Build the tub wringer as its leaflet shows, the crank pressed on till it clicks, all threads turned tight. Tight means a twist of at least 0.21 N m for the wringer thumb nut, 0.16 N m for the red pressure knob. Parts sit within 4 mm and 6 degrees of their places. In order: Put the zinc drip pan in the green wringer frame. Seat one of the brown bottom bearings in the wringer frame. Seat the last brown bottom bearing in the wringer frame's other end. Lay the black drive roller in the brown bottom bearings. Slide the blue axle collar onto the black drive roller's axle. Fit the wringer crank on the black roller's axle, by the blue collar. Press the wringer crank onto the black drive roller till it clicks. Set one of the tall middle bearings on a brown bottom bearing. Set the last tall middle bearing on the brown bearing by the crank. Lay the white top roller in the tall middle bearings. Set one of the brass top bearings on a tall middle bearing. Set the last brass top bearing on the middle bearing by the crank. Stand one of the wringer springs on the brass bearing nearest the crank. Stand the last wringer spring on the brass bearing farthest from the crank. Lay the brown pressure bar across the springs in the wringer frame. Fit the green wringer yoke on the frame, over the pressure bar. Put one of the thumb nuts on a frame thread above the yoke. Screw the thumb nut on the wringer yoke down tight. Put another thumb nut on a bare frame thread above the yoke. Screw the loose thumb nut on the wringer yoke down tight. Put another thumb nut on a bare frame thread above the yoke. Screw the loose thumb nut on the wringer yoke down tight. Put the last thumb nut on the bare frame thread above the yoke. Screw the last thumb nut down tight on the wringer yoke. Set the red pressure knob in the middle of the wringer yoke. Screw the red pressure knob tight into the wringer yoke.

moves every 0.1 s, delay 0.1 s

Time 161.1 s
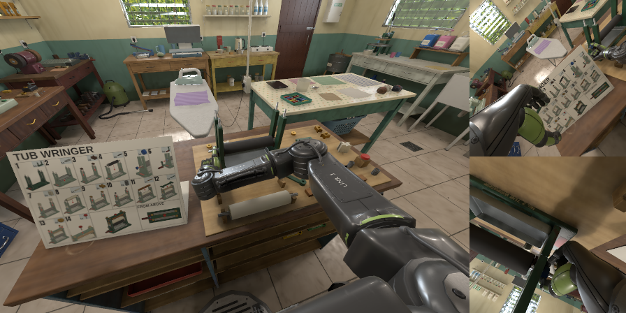C543 R477604371498475597494597524011t515528624i515564625m506545562r490543556l478542551e546570324 L394545282500600499503499400064t515493625i521414626m504413626r487413622l473411609e363546210 E483542

Rt500494500i500507500m500499505r500498503l501498502
Rt500496500i500505500m500498507r500498506l501498505
Rm500499508r500499504l500499504
Rm500500506r500500502l500499503
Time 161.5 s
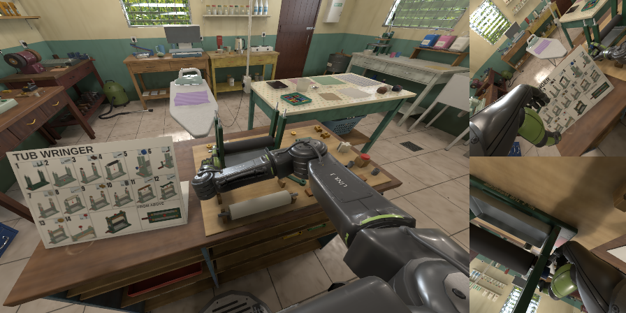C543 R477604371499476597494597524020t515522624i515571625m506544567r490541559l479540553e546570324 L394545282500600499503499400064t515493625i521414626m504413626r487413622l473411609e363546210 E483542

Rm500500505r500500502
Rm500500502l500500502
Rm500500502r500500502l500500502
Rr500500502
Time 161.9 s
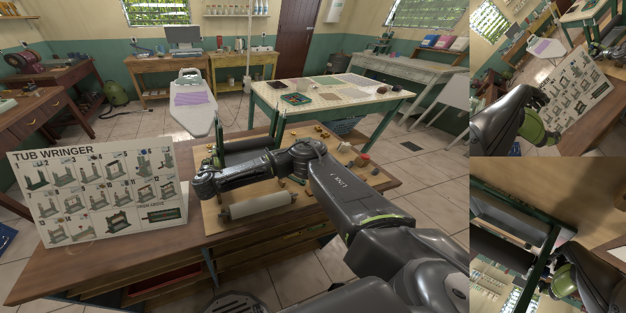C543 R477604371499476597494597524020t515522624i515572625m506543573r490541562l478539557e546570324 L394545282500600499503499400064t515493625i521414626m504413626r487413622l473411609e363546210 E483542

Rr500500502l501500502 Ll500499500
Rr500500502 Lt500502500i501497500m500499500r500501500
Lt500508500i501490500m500494500r500516496l501507501
Rr500499501l500500501 Lt500514500i502485500m501487500r502539478l504533496
Rr500499501 Lt500516499i502487500m502483500r502542459l506549474
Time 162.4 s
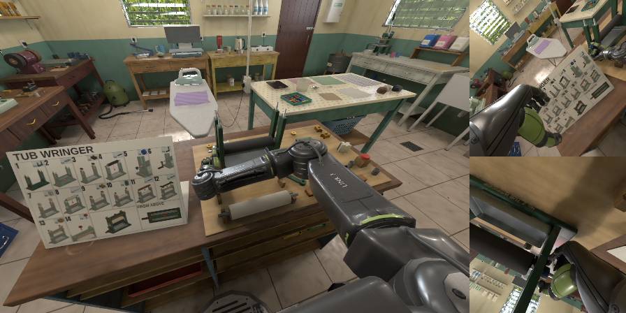C543 R476604371499476597494597524020t515522624i515572625m506543574r490541565l479539559e546570324 L394545282500600499503499400074t515498625i522407626m504410626r487424619l474417611e363546210 E483542

Lt500512498i502493499m502487499r502528455l504538454
Li501496499r500508471l501515458
Lr501501485l500499476
Lm500499500l501499494
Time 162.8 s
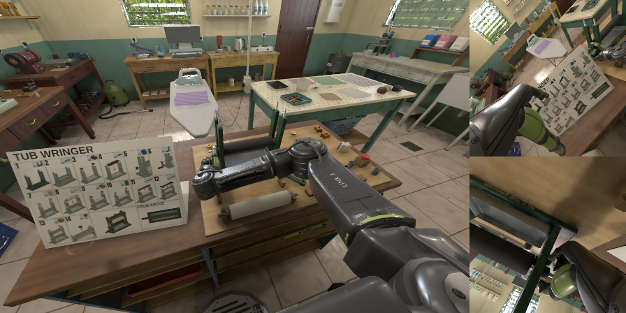C543 R476604371499476597494597524020t515522624i515572625m506543574r490540566l479539560e546570324 L394545282500600499503499400096t515512623i524398625m506394625r489460571l478462565e363546210 E483542

R502499497t500497500i499504500 Li500498499r501500498l501500498
R504501489e498500500 Lr500500498l500500498
R505503479500500501500i500503500e500501500 Lr500500499l500500498
R506497470498501504500
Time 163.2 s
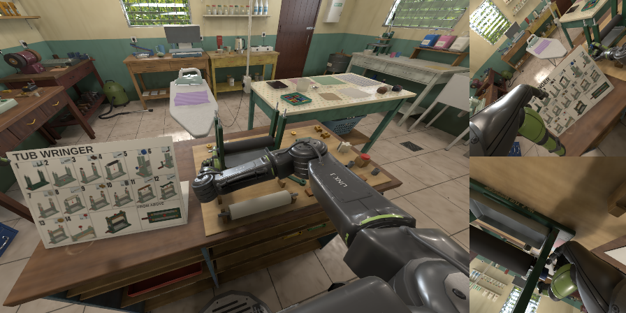C543 R477605368498476597494597524024t515519624i515575625m506543574r490540566l479539560e546569324 L394545282500600499503499400096t515513623i523398625m506394625r490460567l479461560e363546210 E483542

R508487466494503508500
R508469471489506514500
R508454478485508520500
R508447483484509523500
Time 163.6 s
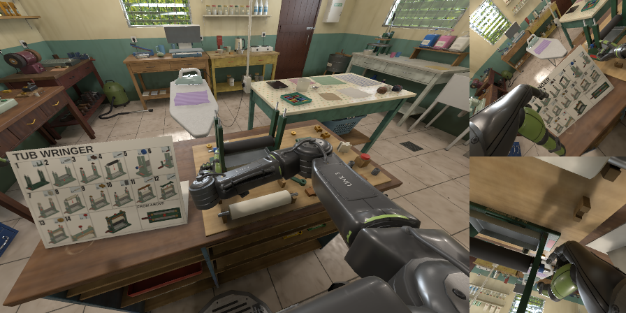C543 R480597355507488599479597513025t515519624i515575625m506543574r490540566l479539560e548569324 L394545282500600499503499400096t515513623i523398626m506394625r490460566l479461560e363546211 E483542

R510446487484510525500
R515451494486513525500e512484502
R521457503488517525500e515478501
R527467511491521524500e521475500
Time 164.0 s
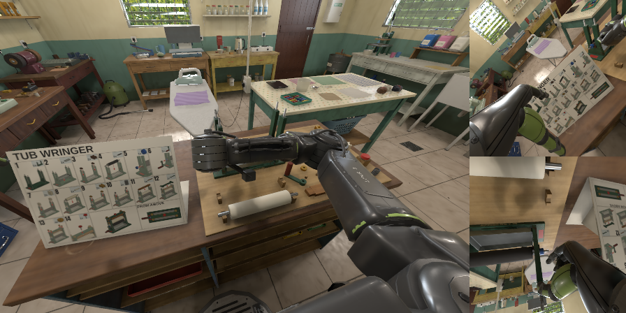C543 R485577351523515596447585499025t515519624i515575625m506543574r490540566l479539560e553563325 L394545282500600499503499400096t515513623i523398626m506394625r490460566l479461560e363546211 E483542

R531475516494523523500e524480498
R534481513494523522500e527486496 Le500501499
R535482506493522523500e529486494
R537486497492522523500e534485491 Le500501500
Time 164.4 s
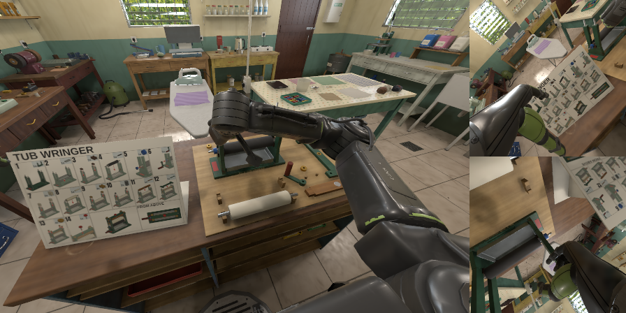C543 R499568356544537582423563514025t515519624i515575625m506543574r490540566l479539560e564554324 L394545282500600499503499400096t515513623i523398626m506394625r490460566l479461560e363545210 E483542

R539487489491521522500e536486488
R539489483489521522500e538488485
R539487481489521523500e539491482
R538486481489520523500e535498481
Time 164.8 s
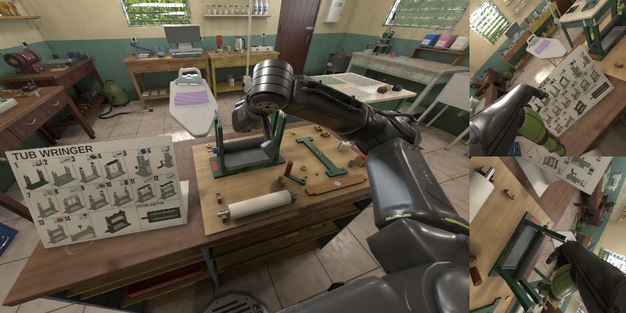C543 R515563350550563559414538533025t515519624i515575625m506543574r490540566l479539560e579548319 L394545282500600499503499400096t515513623i523398626m506394625r490460566l479461560e363546210 E483542

R538485481489521522500e534502480
R537481481488521522500
R536479481488521522500
R536478481489521521500
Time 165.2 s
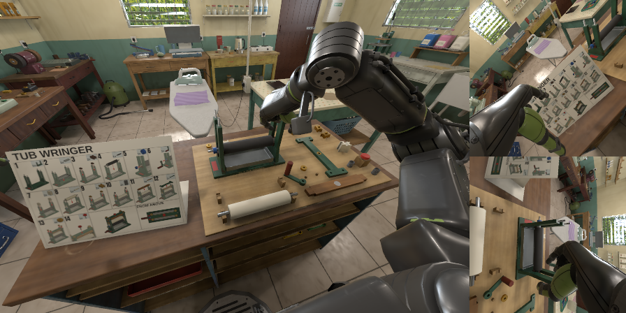C543 R530557341539586533418516555025t515519624i515575625m506543574r490540566l479539560e595548310 L393545282500600499503499400096t515513623i523398626m506394625r490460566l479461560e363545210 E483542

R536479481489521521500
R535479482489521521500
R534480482489521521500
R528483485491517517500
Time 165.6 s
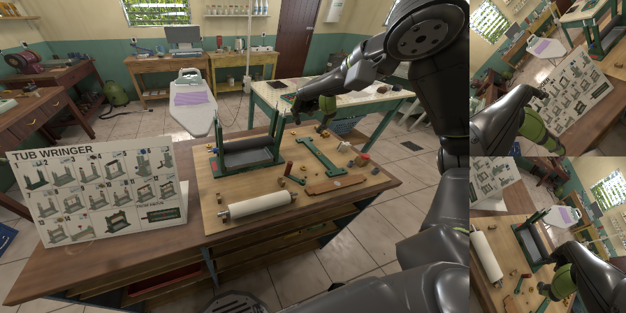C543 R544549333515598509437503577025t515519624i515575625m506543574r490540566l479539560e608548298 L393545282500600499503499400096t515513623i523398626m506394625r490460566l479461560e363545210 E483542

R521487488493512512500
R511493494496506507500
R503497498
hold
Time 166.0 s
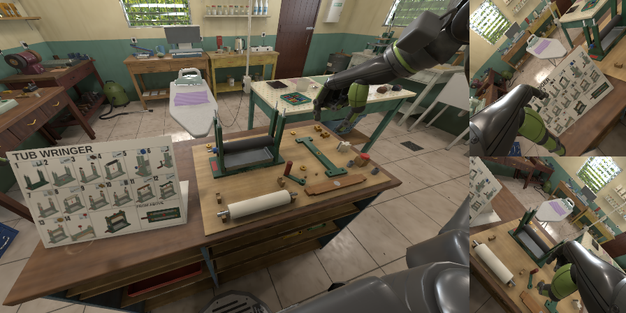C543 R551545328500600499449500586025t515519624i515575625m506543574r490540566l479539560e614548288 L393545283500600499503499400096t515513623i523398626m506394625r490460566l479461560e363545211 E483542

R499499500500500499500
hold
hold
B500499499
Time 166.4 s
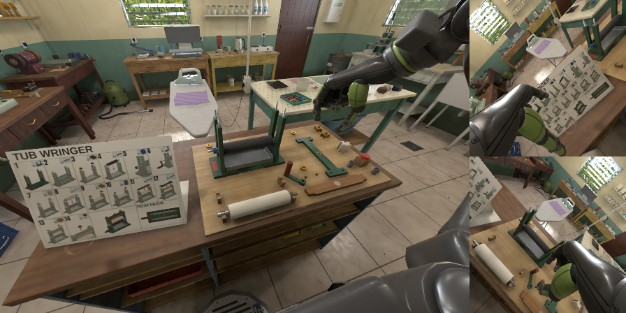C543 R551544328501600499449501586025t515519624i515575625m506543574r490540566l479539560e614548288 L393545282500600499503499400096t515513623i523398626m506394625r490460566l479461560e363545210 E483542

B501492492
B502480478
B503466463
B504455451
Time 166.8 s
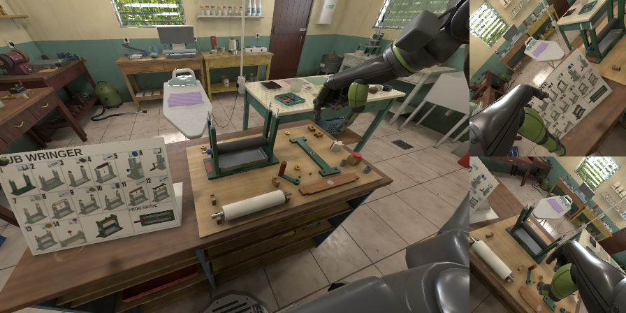C542 R552544329502600500449501586025t515519624i515575625m506543574r490540566l479539560e614548291 L394545283500600500503500400096t515513623i523398626m506394625r490460566l479461560e364545209 E483542

B505449445
B505448444
B504453449
B503461457
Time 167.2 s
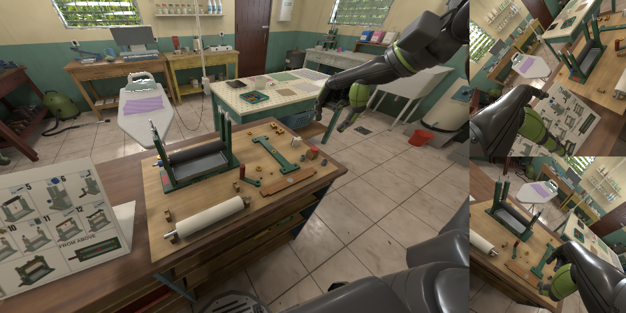C543 R551545328500600499449501586025t515519624i515575625m506543574r490540566l479539560e610548288 L394544282499600499503499400096t515513623i523398626m506394625r490460566l479461560e359545206 E483542

B502473470
B501487485
B503492491
B507484482
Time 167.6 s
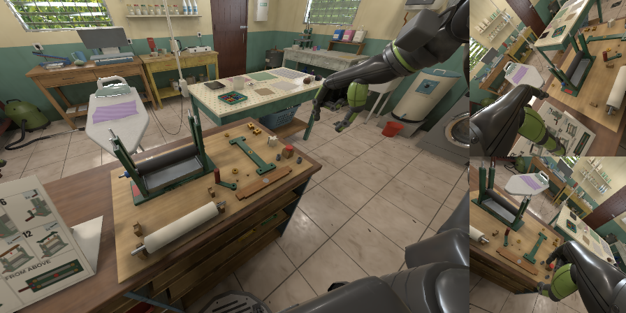C543 R550545328500600499449501586025t515519624i515575625m506543574r490540566l479539560e612548289 L392544282499600499503499400096t515513623i523398626m506394625r490460566l479461560e361546209 E483542

B512470468
B515458455
B517451448
B518448446
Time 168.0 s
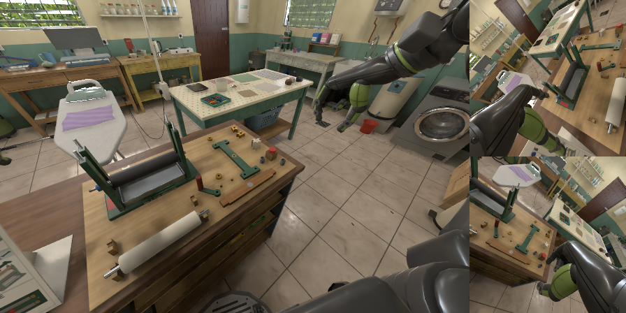C542 R553544329501600500449501586025t515519624i515575625m506543574r490540566l479539560e613548289 L395545283500600500503500400096t515513623i523398626m506394625r490460566l479461560e363545208 E483542

B517452450
B514461458
B510473470
B505487485
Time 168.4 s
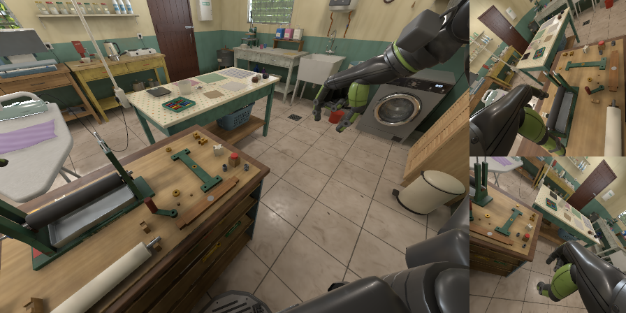C543 R550545328500600499449501586025t515519624i515575625m506543574r490540566l479539560e610548287 L393544282499600499503499400096t515513623i523398626m506394625r490460566l479461560e360545206 E483542

hold
hold
R499499499
hold
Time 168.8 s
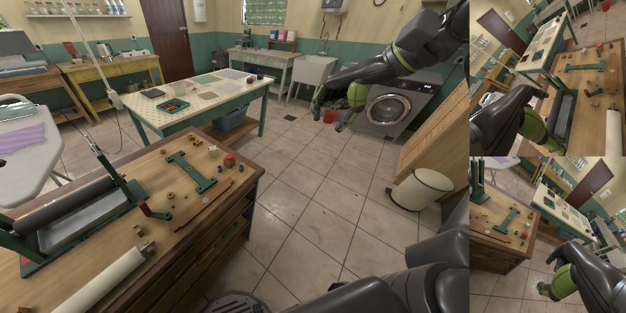C542 R550544328501600500449501586025t515519624i515575625m506543574r490540566l479539560e614548289 L393545282500600499503499400096t515513623i523398626m506394625r490460566l479461560e363546210 E483542

hold
hold
hold
hold
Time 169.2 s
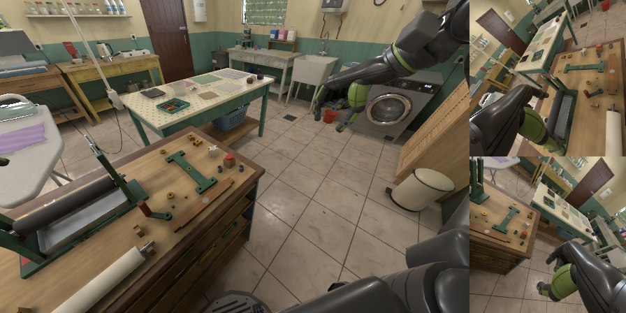C543 R551545328501600499449501586025t515519624i515575625m506543574r490540566l479539560e614548288 L393545282499600499503499400096t515513623i523398626m506394625r490460566l479461560e362545210 E483542

hold
E511500
E536500
E570500
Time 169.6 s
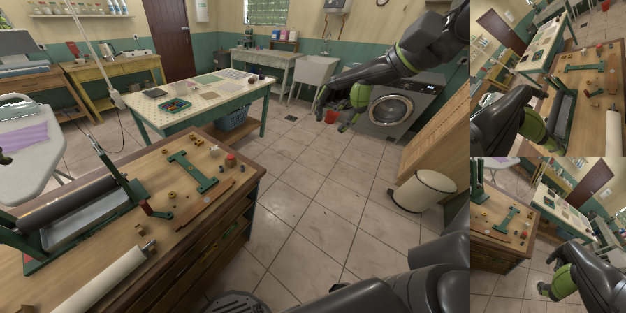C543 R553544327501600499451501587025t515519624i515575625m506543574r490540566l479539560e616548286 L395545285500600499501499400096t515513623i523398626m506394625r490460566l479461560e363545214 E485542

E602500
E624500
E633500
E626500
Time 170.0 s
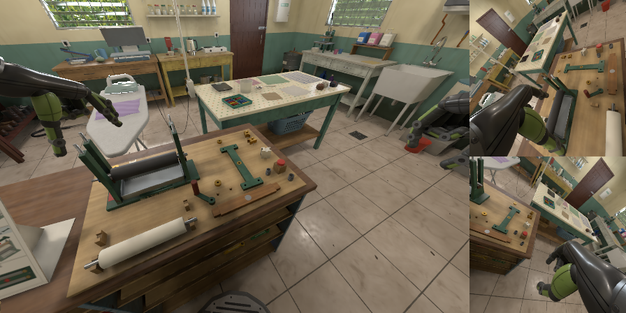C543 R590545294500600499491501600025t515519624i515575625m506543574r490540566l479539560e629548230 L428545321499600500459499409096t515513623i523398626m506394625r490460566l479461560e369545270 E509542

E604500
E570500
hold
hold
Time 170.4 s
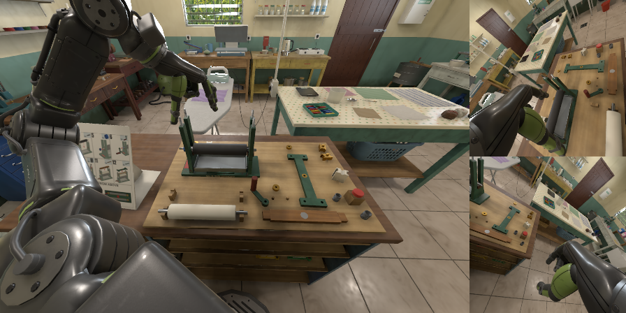C543 R609545249500600499534501594025t515519624i515575625m506543574r490540566l479539560e619548175 L474545341499600500425499434096t515513623i523398626m506394625r490460566l479461560e399545319 E534542

hold
hold
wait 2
L501501499500500499500t500499500i500499499m500502500
L506509499497497495500t500488502i500509500m500513501
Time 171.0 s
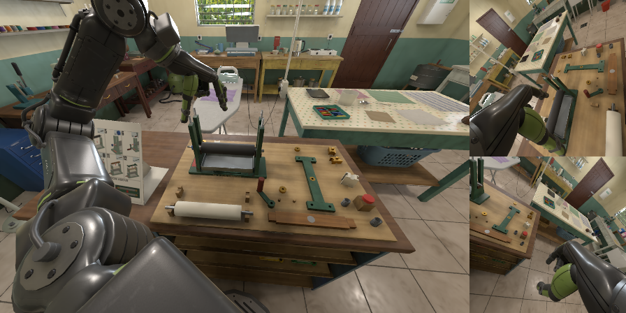C543 R610545245500600499537501593025t515519624i515575625m506543574r490540566l479539560e617548171 L477545342499600500423499436096t515513623i523398626m506394625r490460566l479461560e402545322 E536542

L512520500493494489500t500487501m500513500
L519532500489492483500t500486501i500507499m500512500
L525541500486490478500i500508499m500512500
L528546499485488476500i500510500m500512500
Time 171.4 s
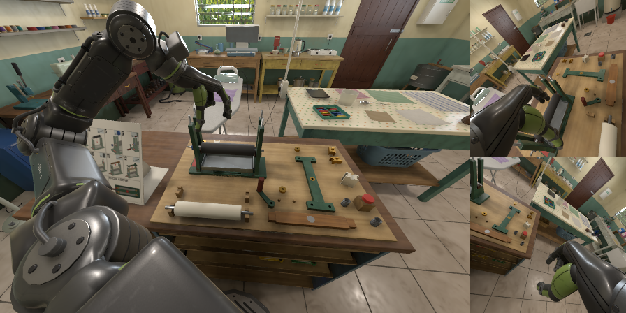C543 R610545245500600499537501593025t515519624i515575625m506543574r490540566l479539560e617548171 L483553341514599491428504430078t515500626i523408626m506407625r490460566l479461560e396549317 E536542

L529547499485487475500t500497498i500511500m500512500
L529547499485488475500t500491500i500511500m500511500
L528546499485488476500t500489500i500504500m500505500
L524539499488489479500t500489500i500505500m500504500
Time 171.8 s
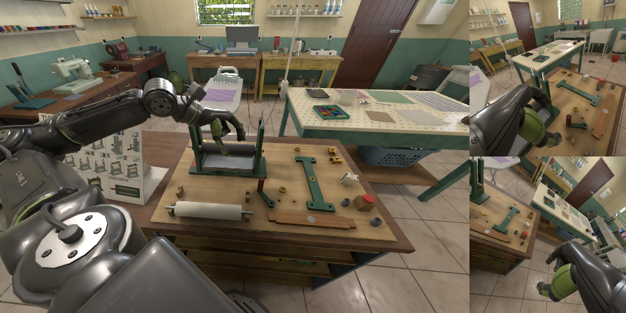C543 R610544245500600499537501593025t515519624i515575625m506543574r490540566l479539560e617548171 L497573341549584476444509417056t515493624i523421626m506422625r490460566l479461560e389551308 E536542

L519531498490492483500t500498500m500503500
L517527498491493486500t501488498i500511498m500509498r500500498l500499498
L515524499493493488500t500497500i500502500m500502500r500500499l500500499
L512519498494495490500t501486498i500505499m500504499r500500498l500499498
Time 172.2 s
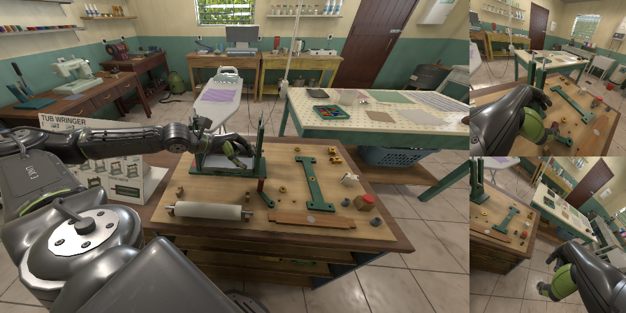C543 R610544245500600499537501593025t515519624i515575625m506543574r490540566l479539560e617548171 L507587340572563472458507409040t515483624i523427625m506428625r490460566l479461560e390552309 E536542

L509515499495496492500t500502501i500495501m500495501r500500501l501500501
L508514499495496493500
L508514499496496493500
L508514499496496493500
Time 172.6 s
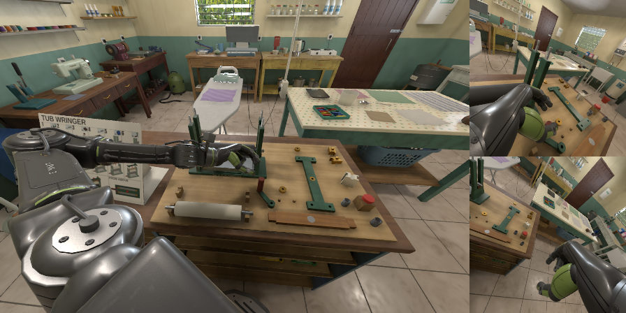C543 R610545245500600499537501593025t515519624i515575625m506543574r490540566l479539560e617548171 L512594340581551473465505406036t515478624i523427625m506427625r490460566l479461559e393555313 E536542

L509513499495497493500
L508510498496498494500
L506507498498498495500e505512503
L503505499498498496500e503515499
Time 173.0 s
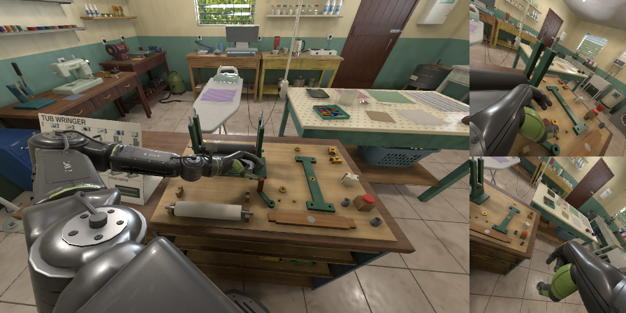C543 R610545245500600499537501593025t515519624i515575625m506543574r490540566l479539560e617548171 L516600339587541473470502405039t515480625i523425626m506426625r490460566l479461560e396558317 E536542

L503505499498498497500e500516498
L503505500498498497500e501516498
L503506500498498497500e501518497
L503505500498498497500e501516497
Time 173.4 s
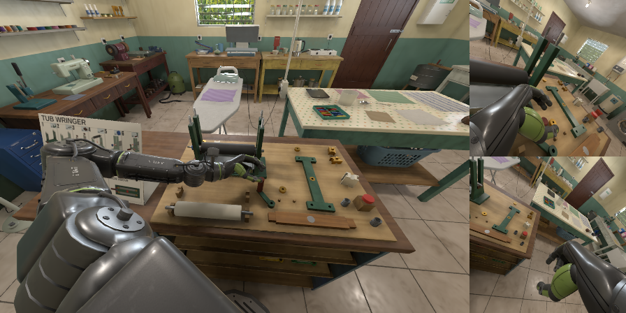C543 R610545245500600499537501593025t515519624i515575625m506543574r490540566l479539560e617548171 L518602339590536474472501404039t515480625i523425626m506426625r490460566l479461560e397565316 E536542

L503506499498498497500e503515498
L502504499499499497500e502514497
L501502499499499498500
hold
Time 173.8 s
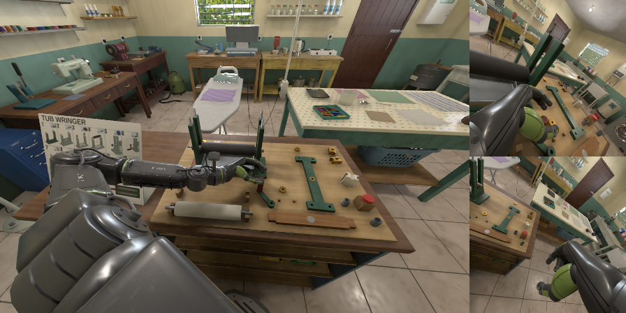C543 R610545245500600499537501593025t515519624i515575625m506543574r490540566l479539560e617548171 L519604339592532476475500403039t515480625i523425626m506426625r490460566l479461560e397571315 E536542

L500499500500500500500
hold
hold
hold
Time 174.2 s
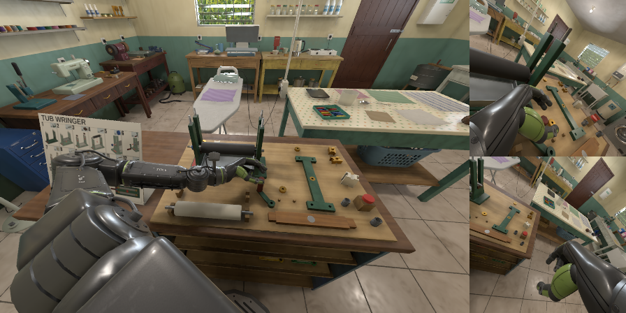C543 R610544245500600499537501593025t515519624i515575625m506543574r490540566l479539560e617548171 L519605339592531476475499403039t515480625i523425626m506426625r490460566l479461560e397572315 E536542

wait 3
L499509500
L499519500e501519493
L499523500e502525490
L499520500e502523490
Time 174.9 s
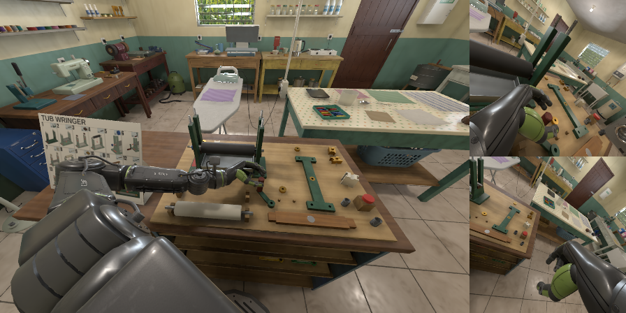C543 R610544245500600499537501593025t515519624i515575625m506543574r490540566l479539560e617548171 L519610339592531476475499403039t515480625i523425626m506426625r490460566l479461560e398576314 E536542

L499512500e501514493
Le500505497
hold
Lt500492500i500507500m500506500
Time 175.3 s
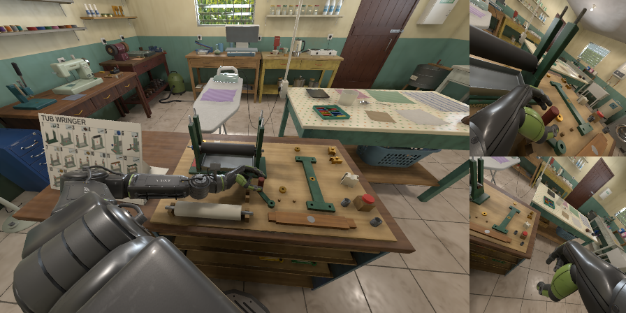C543 R610544245500600499537501593025t515519624i515575625m506543574r490540566l479539560e617548171 L519615339592531476475499403039t515480625i523425626m506426625r490460566l479461560e398582311 E536542

Lt500486500i500513500m500512500
Li500513500m500512500
Lt500495500i500507500m500505500
Lt500499499i500502499
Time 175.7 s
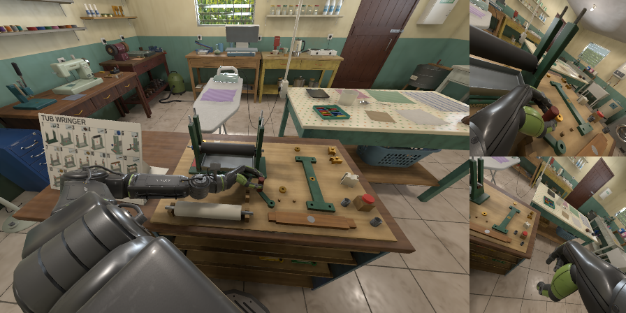C543 R610545245500600499537501593025t515519624i515575625m506543574r490540566l479539560e617548171 L519615339592531476475499403018t515470625i524437626m506436626r490460566l479461560e398582311 E536542

Lt501488496i499506498m500505498r500500499l500500499
Lt502479492i499510496m500509495r500500497l500500497
Lt502476491i499511496m500511495
Lt502477491i498512496m499511495r500500497l501500497
Lt503475491i498512496m499512495r500500497l501499497
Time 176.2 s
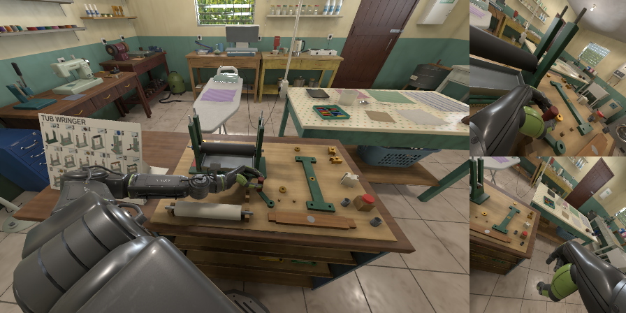C543 R610545245500600499537501593025t515519624i515575625m506543574r490540566l479539560e617548171 L519615339592531476475499403015t515467624i524438625m507436625r490460563l479461557e398582311 E536542

Lt503475490m499513495
Lr500500497l500500498
Lt503476491m500512495r500500497l500500498
hold
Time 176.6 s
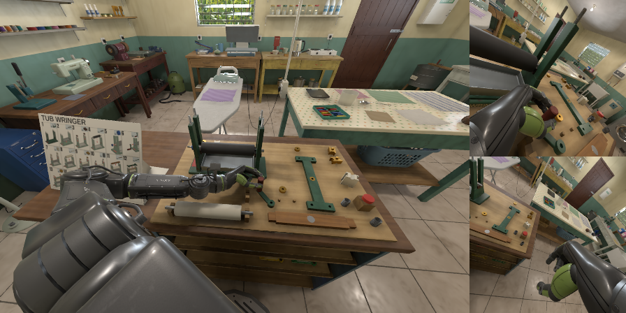C543 R610545245500600499537501593025t515519624i515575625m506543574r490540566l479539560e617548171 L519615339592531476475499403015t515467624i524438625m506436625r490460560l479460554e398582311 E536542

Lt503478491i498511496r500499498l500499498
Lt503478492m499511496
Lt503479493
Li498510497r499499499l500499499
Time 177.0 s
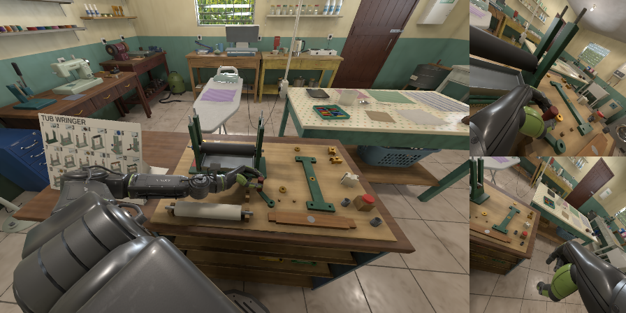C543 R610545245500600499537501593025t515519624i515575625m506543574r490540566l479539560e617548171 L519615339592531476475499403015t515467624i524438625m507436625r490459557l479459552e398582311 E536542

hold
hold
Lt502480493m499510496r500498499
Lt502481493i499510497
